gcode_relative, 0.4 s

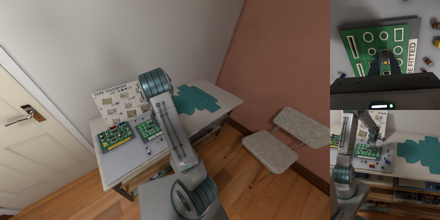R 549 37 47, 0 1 -100, -96 -30 0, 21. Base. Camera 3 128 727, 70 -20 -69, -27 -96 0

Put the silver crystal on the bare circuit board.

G91 G1 X10.2 Y-4.1 Z15.7 A0.0 B0.1 C4.0 S20.6
